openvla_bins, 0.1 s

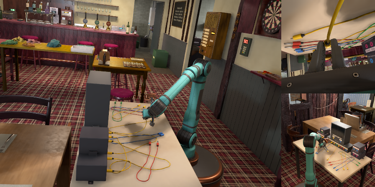R 36 171 1681, -33 38 87, -93 1 -36, 13. Camera 767, 12 -94 -32

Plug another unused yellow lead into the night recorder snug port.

120 129 122 130 114 124 0
